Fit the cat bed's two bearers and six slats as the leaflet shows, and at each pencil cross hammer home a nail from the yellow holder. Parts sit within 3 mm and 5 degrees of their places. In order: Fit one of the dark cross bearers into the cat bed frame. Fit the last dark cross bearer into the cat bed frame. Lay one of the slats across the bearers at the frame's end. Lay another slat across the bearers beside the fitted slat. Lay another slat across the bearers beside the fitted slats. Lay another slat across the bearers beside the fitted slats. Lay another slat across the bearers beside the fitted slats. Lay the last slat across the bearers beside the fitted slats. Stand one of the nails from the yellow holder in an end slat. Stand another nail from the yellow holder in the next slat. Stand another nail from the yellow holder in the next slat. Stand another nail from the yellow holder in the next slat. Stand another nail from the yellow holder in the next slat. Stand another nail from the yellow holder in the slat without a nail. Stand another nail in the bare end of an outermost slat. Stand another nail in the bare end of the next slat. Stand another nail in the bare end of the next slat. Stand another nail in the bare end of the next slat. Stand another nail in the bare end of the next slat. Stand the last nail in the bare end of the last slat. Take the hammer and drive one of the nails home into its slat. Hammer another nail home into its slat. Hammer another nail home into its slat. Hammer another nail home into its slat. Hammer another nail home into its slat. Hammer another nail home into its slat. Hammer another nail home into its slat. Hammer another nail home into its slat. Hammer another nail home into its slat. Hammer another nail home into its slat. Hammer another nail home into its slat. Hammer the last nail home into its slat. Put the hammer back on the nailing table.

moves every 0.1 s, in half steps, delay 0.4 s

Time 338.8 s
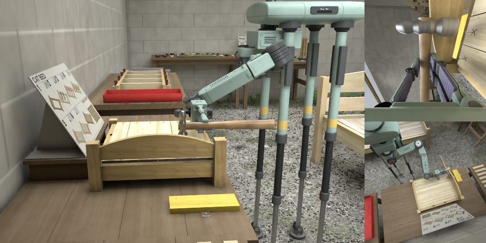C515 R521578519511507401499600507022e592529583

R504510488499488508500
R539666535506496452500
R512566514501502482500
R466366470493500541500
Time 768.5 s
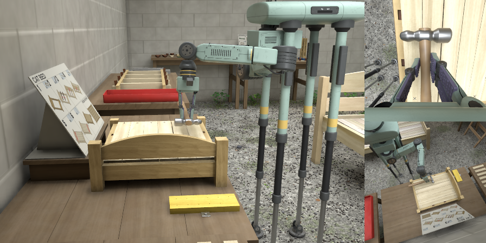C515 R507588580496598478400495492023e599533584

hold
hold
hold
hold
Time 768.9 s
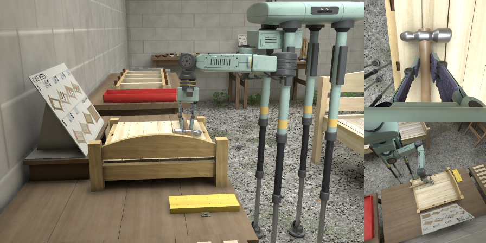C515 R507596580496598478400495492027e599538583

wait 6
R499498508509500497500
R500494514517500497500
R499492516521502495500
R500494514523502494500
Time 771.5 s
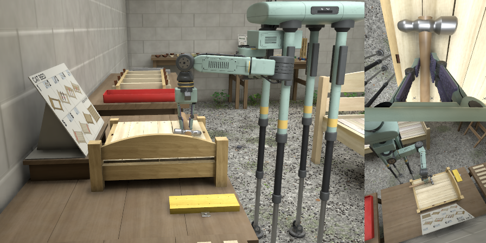C515 R507597584501600495400500492023e597541582

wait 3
R500486500
R500468500
R500442500e501468504
R500424498e499458506
R501418494498502500500e497454508
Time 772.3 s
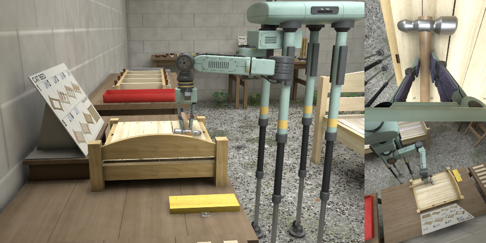C515 R507597584501600495400500492022e596541582

R500426488496506499500
R503450482489520494500
R504468474483534491500
R505482468480544489500
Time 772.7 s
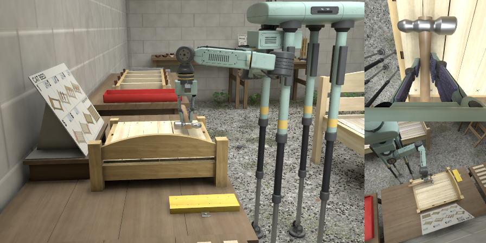C515 R507587584500600495400500492022e596536583

R506486462478546486500e495476505
R505486458476548486500e501476506
R505486458476546486500e505476507
R507488459478546488500e513484506
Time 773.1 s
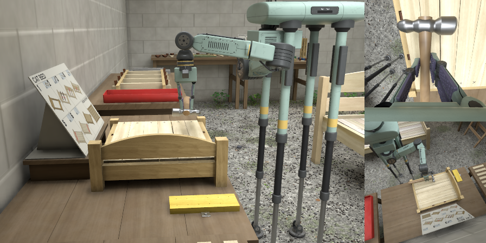C515 R507576580503599489400503506022e595530584

R507488459476546486500e515484506
R507490459472542483500e511480508
R504490460469536481500e503474509
R506490460465530476500e494470509
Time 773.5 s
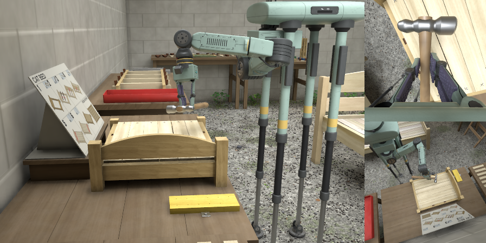C515 R508574572506596472409516537022e594526585

R508492461462526474500e488468510
R508492461460524473500e485478508
R508494461458524473500e488498500
R508496461458522473500e490502498
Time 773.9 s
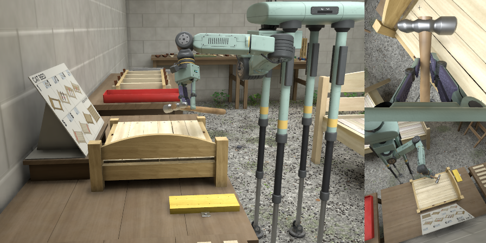C515 R510572563506588453427536558022e596522587

R509498459458522473500e491494503
R509500459460524473500e500506498
R511502459460522473500e501510496
R514508452462518474500e498504498
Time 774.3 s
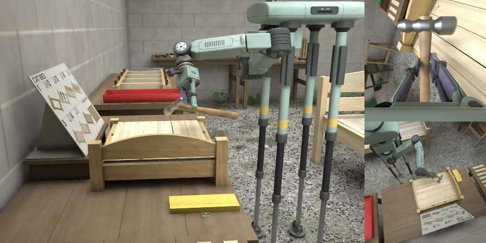C515 R511571555511570430448564556022e594518588

R515514442465514476500
R522526428469510479500
R527534421472506483500
R529540420474504484500
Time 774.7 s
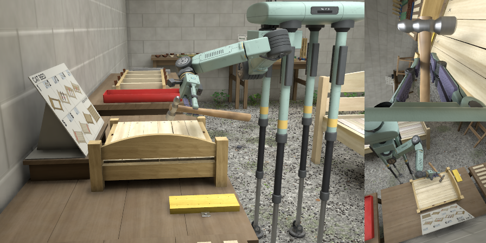C515 R513572546510544411472587540022e593519587

R526538425476502486500
R521530443482502489500
R514520462489500494500
R509508481494500497500
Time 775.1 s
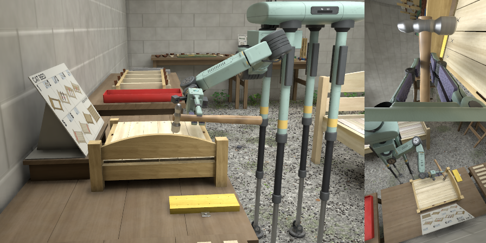C515 R517577532508522403490597521022e592521587

hold
hold
hold
hold
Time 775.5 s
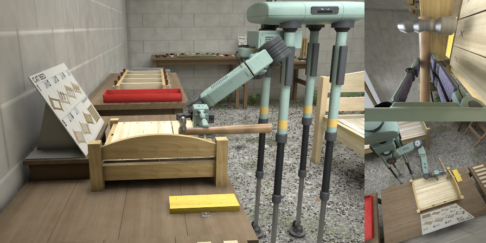C515 R521583520507508401499600508022e590526585

R542446490496502526500
R584394481492504547500e633460531
R572430483495504532500e610492522
R475584502501502478500e466568474
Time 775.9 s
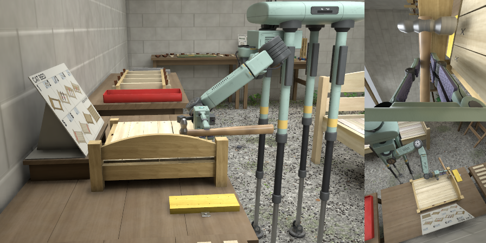C515 R522584519507507401500600507022e590526585

R413670514504500450500
R475536506499500492500
R573356489495500546500
R552414492499502522500
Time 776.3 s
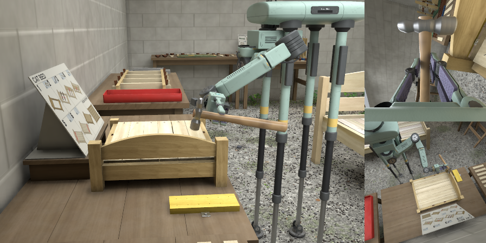C515 R534571516504506400480598505022e608522589

R447604512503500466500
R425636514502500460500
R514460498498500514500e533480511
R583356489501502543500
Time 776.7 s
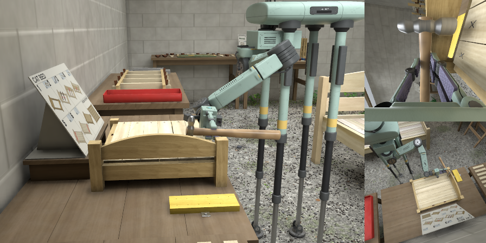C515 R531577517504506400484599505022e604525587

R516476499500502502500
R423648514505500454500
R454576507499500480500
R558374489493500541500e592436535
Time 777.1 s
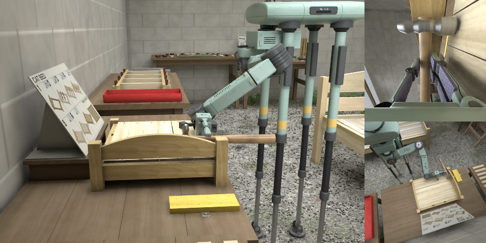C515 R526585517505506400492600506022e598530585

R566388492499502530500e592436531
R472558508503500478500e454532485
R421650516505500454500
R494498501497500504500
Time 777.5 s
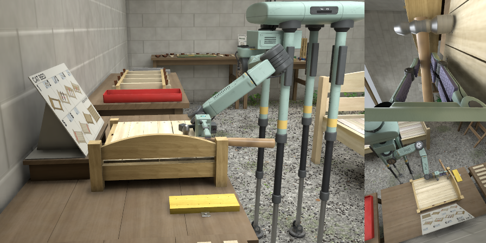C515 R523589518506505400496600505022e594532583

R579342488496502548500e623424544
R537386498497502520500e573458524
R443528517503500470500e448532482
R416592519502500462500
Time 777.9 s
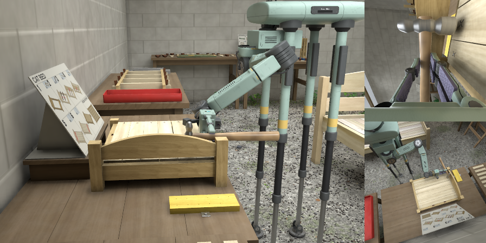C515 R524590518505506400499600506023e594532584

R462562510501500482500
R504516503
hold
hold
